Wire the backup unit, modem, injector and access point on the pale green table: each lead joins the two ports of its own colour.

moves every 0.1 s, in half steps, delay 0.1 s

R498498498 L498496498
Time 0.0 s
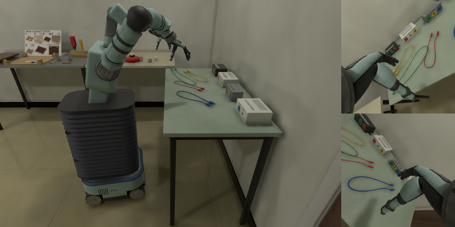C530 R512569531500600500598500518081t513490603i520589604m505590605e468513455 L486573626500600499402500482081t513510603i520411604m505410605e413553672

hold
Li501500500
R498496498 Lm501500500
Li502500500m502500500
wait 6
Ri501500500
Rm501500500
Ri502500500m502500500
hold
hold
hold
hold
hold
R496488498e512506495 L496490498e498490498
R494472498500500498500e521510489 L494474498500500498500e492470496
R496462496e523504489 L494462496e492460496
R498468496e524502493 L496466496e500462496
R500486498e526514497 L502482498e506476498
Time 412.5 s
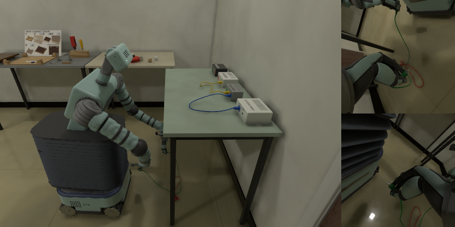C530 R444768512477597498496501600008t512529604i520549605m506548605e457664449 L490766557524596514514483597007t513473605i520453605m505454605e423685589

hold
R500496500500500502500
hold
R500496500
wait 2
R498496500e489512487
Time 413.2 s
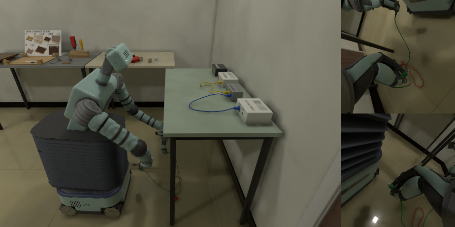C530 R445767512473596499496500600008t512529604i520549605m506548605e457665449 L490766557524596514514483597007t513473605i520453605m505454605e423685589

Re481520479
Re479522477
Re475524477
R498496500502500500500e469528476
R500496500e460532474
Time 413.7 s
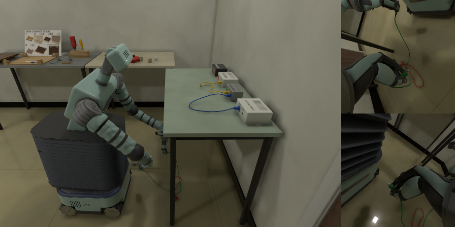C530 R444767512472596499496500600008t512529604i520549605m506548605e453669444 L490766557524596514514483597007t513473605i520453605m505454605e423685589

Re453536477
Re445538481
Re439540485
Rt500511497i500496499e434542494
Re428540504
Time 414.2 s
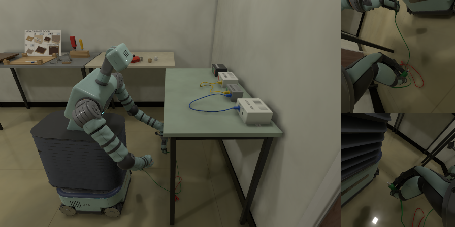C530 R444767512472596499496500600008t512529604i520549605m506548605e439678438 L490766557524596514514483597007t513473605i520453605m505454605e423685589

Re427536516
Re427532528
R500496502e428528538
Re433522550
Re443514553
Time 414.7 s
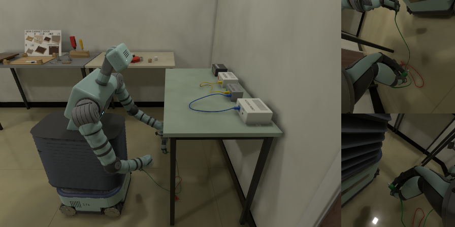C530 R444767512472596499496499600008t512529604i521549606m506549605e419688443 L490766557524596514514483597007t513473605i520453605m505454605e423685589

R500496500e468506536
R500496502e491502515
Re502500506
hold
hold
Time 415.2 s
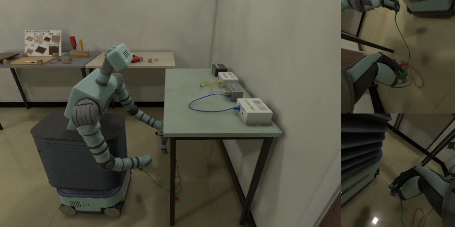C530 R444768512472596499496500600008t512529604i521549606m506549605e411690450 L490766557524596514514483597007t513473605i520453605m505454605e423685589

R502494500498500498500 L500494498
R504492500498500496500e510498491 L504492494500502500500
R506490500500498494500e513498487 L507490488
R508488502500498494500e513498489 L509486481500504500500
R510486499498498492500e513498489 L511484479500506500500
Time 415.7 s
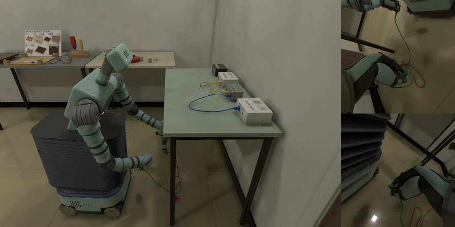C530 R446767512475597498495501600008t512529604i521549606m506549605e412690448 L491765556524596513515483597007t513473605i520453605m505454605e424685588

R512484501497496490500e513498487 L513484477500504500500
R512482501497496490500e513496487 L515482475500504500500
R512482499499496490500t502511497e513496487 L513484477500506500500
R514482499499496490500 L513482477500506500500
R514482499497494488500 L513482475500504500500
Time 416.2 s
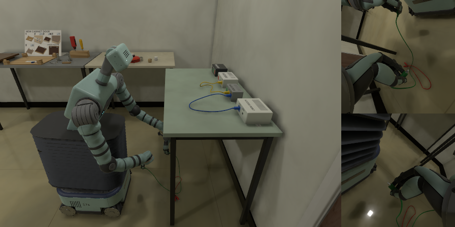C530 R449763512483598495492503600008t512529604i521549606m506549605e414689444 L494762549524596512520483596007t513473605i520453605m505454605e428684585

R514482501497494488500 L515484475500504500500
R512484501497496490500e514498491 L515484477500506500500
R510486499498498492500e516496491 L511484479500506500500
R508488500500498494500 L509486481
R504490500500498494500 L505490488500502500500
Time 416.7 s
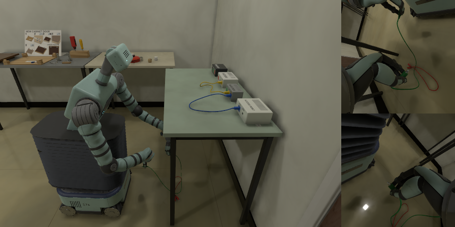C530 R453759512493599492489507599008t513529605i521549606m506549605e417688441 L498758543525596511525483595007t513473605i520453605m505454605e433683582

R502492500500498496500 L502492494
R504494500500498498500 L502492494
R504494500500498498500 L501492490500502500500
R504492498500498498500 L503490484
R506490498500498496500 L503488480502502502500
